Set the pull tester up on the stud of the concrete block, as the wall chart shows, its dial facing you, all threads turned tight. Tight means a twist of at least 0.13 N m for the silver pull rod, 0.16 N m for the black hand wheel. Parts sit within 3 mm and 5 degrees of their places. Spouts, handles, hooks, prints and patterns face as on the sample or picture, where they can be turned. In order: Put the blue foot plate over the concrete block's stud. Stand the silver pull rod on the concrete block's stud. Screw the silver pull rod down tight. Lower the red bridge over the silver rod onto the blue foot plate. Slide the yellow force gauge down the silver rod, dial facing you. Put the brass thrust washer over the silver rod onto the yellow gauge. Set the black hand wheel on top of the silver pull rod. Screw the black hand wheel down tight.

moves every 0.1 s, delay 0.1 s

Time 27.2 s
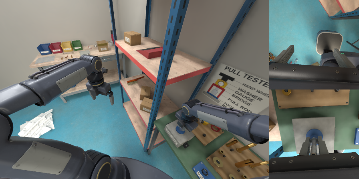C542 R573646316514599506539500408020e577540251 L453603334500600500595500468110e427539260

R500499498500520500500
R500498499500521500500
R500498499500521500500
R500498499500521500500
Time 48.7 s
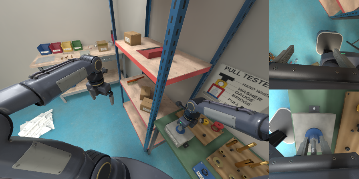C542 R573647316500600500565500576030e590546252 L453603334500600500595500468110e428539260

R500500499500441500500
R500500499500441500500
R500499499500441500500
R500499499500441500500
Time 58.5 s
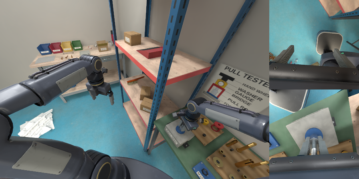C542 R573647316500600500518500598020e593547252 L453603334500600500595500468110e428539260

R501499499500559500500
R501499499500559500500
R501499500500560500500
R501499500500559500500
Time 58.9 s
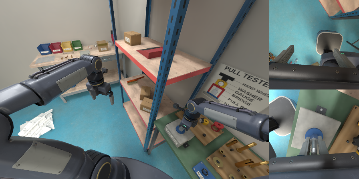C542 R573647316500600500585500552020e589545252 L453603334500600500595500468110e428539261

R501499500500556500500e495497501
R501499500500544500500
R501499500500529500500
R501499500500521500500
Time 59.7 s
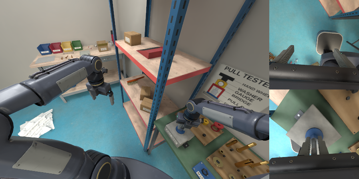C542 R573647316500600500593500464020e585543253 L453603334500600500595500468110e428539261

R502499500500549500500
R502499500500557500500
R502499500500557500500
R500500498500480500500
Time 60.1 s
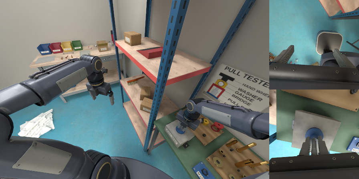C542 R573647316500600500555500416022e582542253 L453603334500600500595500468110e428539260

R499500498500457500490
hold
hold
hold
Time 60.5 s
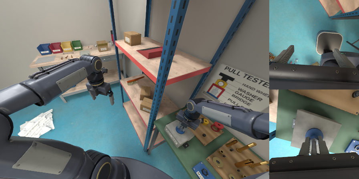C542 R573647316500600500575500434021e583543253 L453603334500600500595500468110e428539260

R500500498500501500500
R500500498500503500500
R500500498500503500500
hold
hold
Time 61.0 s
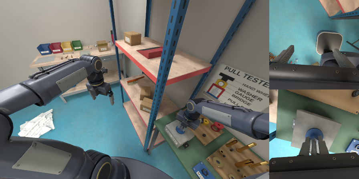C542 R573647316500600500573500432021e583543253 L453603334500600500595500468110e428539260

R500500498500504500500
R500500498500507500500
hold
R500500498500502500490
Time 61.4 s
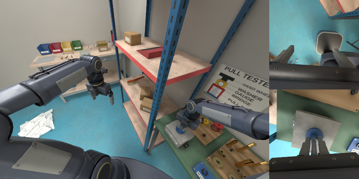C542 R573647316500600500569500428020e583543253 L453603334500600500595500468110e428539260

hold
hold
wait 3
R500500499500503500500
R500500499500505500500
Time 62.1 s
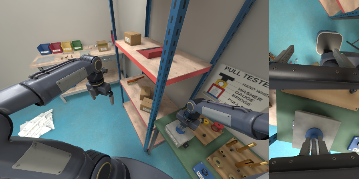C542 R573647316500600500567500426020e583542253 L453603334500600500595500468110e428539260

R500500499500505500500
hold
hold
R500500499500502500510
hold
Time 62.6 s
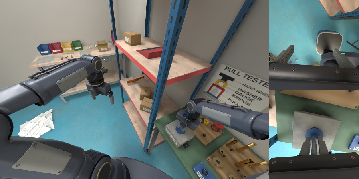C542 R573647316500600500566500425020e583542253 L453603334500600500595500468110e428539260

hold
hold
R500499499
hold
hold
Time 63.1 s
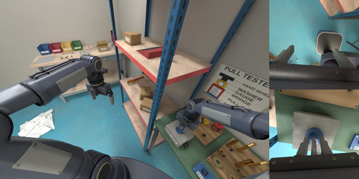C542 R573647316500600500565500424030e583542253 L453603334500600500595500468110e428539260

R500491499
R500481499500500500534
R500467499500501500500
R500457499500502500500
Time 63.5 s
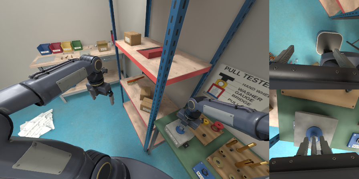C542 R573638315500600500564500423046e582541249 L453603334500600500595500468110e427539260

R503450500500502500500
R508450501500503500500
R518462502500503500500
R527475503500503500500
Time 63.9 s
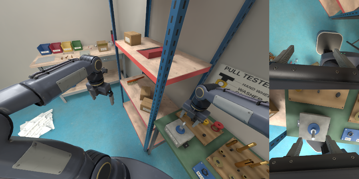C542 R577622316500600500561500421064e582539242 L453603334500600500595500468110e428539261

R539493504500503500500
R546508505500503500500
R551519506500503499500
R550522506500503499500
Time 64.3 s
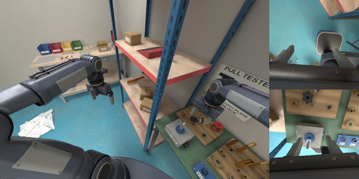C542 R594623319500600500558500419064e584541244 L453603334500600500595500468110e427539260

R549523506500503500500
R549523505500504500500
R549524506500504499500
R550524506500503499500
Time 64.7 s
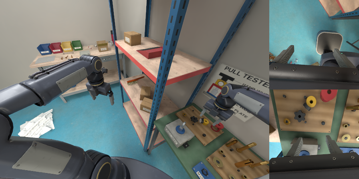C542 R615633321500600499554499416064e590546253 L453603334500600500595500468110e427539260

R548523506501503500500
R549523506501504500500
R548523505500504499500
R543521505500503499500
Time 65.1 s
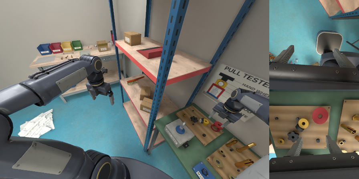C542 R635643324500600500550500413064e598555262 L453603334500600500595500468110e427539260

R532515504
R522510503501501500500
R510504501
R503501500
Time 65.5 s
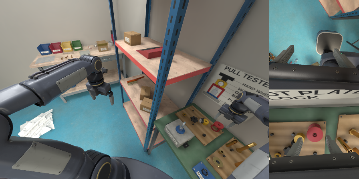C542 R645648326500600500548500412064e603561266 L453603334500600500595500468110e427539260

R499499500500500499500
hold
hold
hold
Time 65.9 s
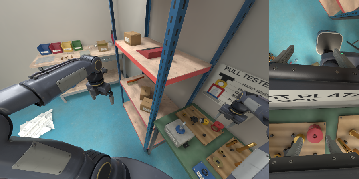C542 R645648326501600500548500412064e603561266 L453603334500600500595500468110e427539260

hold
R500505498
R500512498
R500517498
R500518499
R500515498
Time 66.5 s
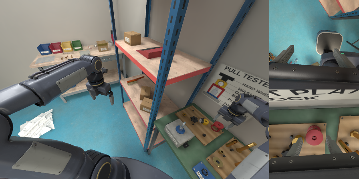C542 R645653326501600500548500412064e604563267 L453603334500600500595500468110e427539260

R499510499
R499504499
hold
hold
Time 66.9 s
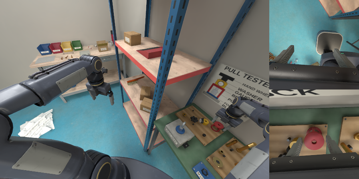C542 R645657325501600500548500412064e604563268 L453603334500600500595500468110e427539260

R500499499500500500480
hold
hold
hold
hold
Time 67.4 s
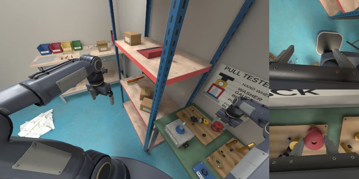C542 R645657325500600500548499412053e604564268 L453603334500600500595500468110e427539260

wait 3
R500491499
R500481499
R499466500
R497454499
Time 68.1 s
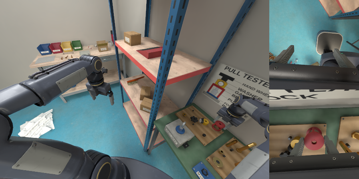C542 R645650325500600500548499412053e603561266 L453603334500600500595500468110e427539260

R493446499501501500500
R489446497500502500500
R480447497500502500500
R473453496
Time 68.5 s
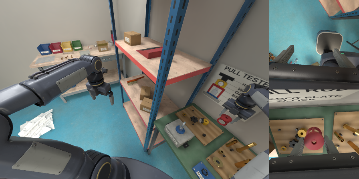C542 R639626325501600500546500411053e598554261 L453603334500600500595500468110e427539260

R462459494500501501500
R455467493500502501500
R450477492
R447484492500501500500
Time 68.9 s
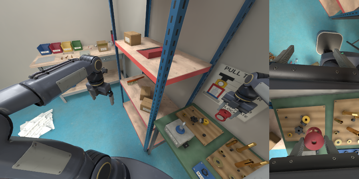C542 R621615322500600500544500410053e590546252 L453603334500600500595500468110e427539260

R444491492500501500500
R444496492500502500500
R444499492
R444499491500502501500
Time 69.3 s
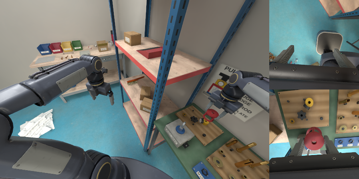C542 R601613319501600500542500409053e584541244 L453603334500600500595500468110e427539260

R445498492
R445499492500501500500
R453503493500501500500
R463509494
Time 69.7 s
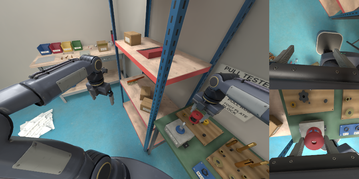C542 R580614317501600500541500409053e581539240 L453603334500600500595500468110e428539260

R478520496500501501500
R489529497
R497529498
R499522499
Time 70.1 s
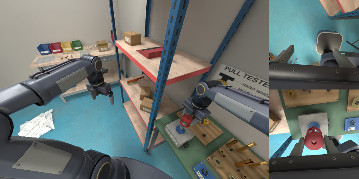C542 R573625316500600500540500408053e580539242 L453603334500600500595500468110e428539260

R500511499
hold
hold
hold
R500503499
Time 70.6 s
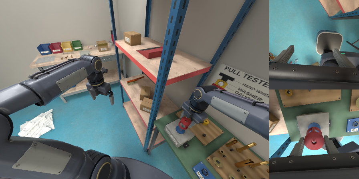C542 R573627316500600500540500408053e580539243 L453603334500600500595500468110e427539260

R500508499e504502504
R500514499
R500517500
R500521499
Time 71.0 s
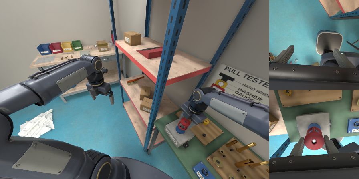C542 R573632316500600500540500408053e581540246 L453603334500600500595500468110e427539260

R500522499
R500518499
R500511499
R500504498
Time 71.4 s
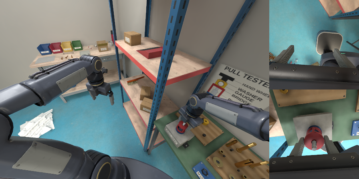C542 R573640316500600500540500408053e581541249 L453603334500600500595500468110e427539260

hold
R500500499
hold
R500500499500500500510
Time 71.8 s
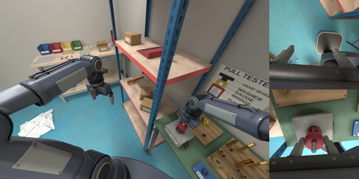C542 R573641316500600500540500408053e582541249 L453603334500600500595500468110e428539260

hold
hold
hold
hold
R500500499
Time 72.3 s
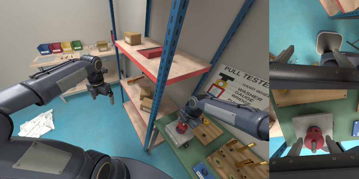C542 R573641316500600500540500408063e581541250 L453603334500600500595500468110e428539260

hold
hold
R508497502
R517496506500501500489
R530497511500505500500
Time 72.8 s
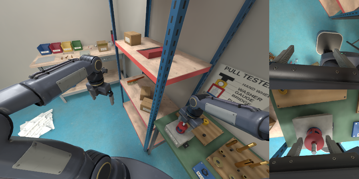C542 R577640317500600500539500408063e582541250 L453603334500600500595500468110e428539260

R541499515500510500500
R548504516500515500500
R551509516500518500500
R551513516500519500500
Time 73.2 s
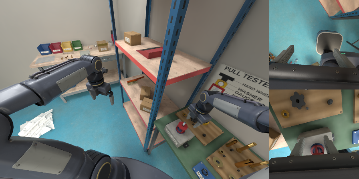C542 R598643325499600499518500402052e586545256 L453603334500600500595500468110e427539260

R551515516501520499500
R551517516501520499500
R550517516501520500500
R548516515500519500500
